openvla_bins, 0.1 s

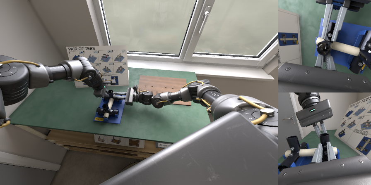R -154 17 726, -99 -9 7, 12 -85 51, 15. L -211 12 730, 11 42 90, -11 91 -41, 8. Base. Camera 655, 0 -63 -77

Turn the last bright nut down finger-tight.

128 128 128 139 128 128 35 128 128 128 128 128 128 1 128 128 128
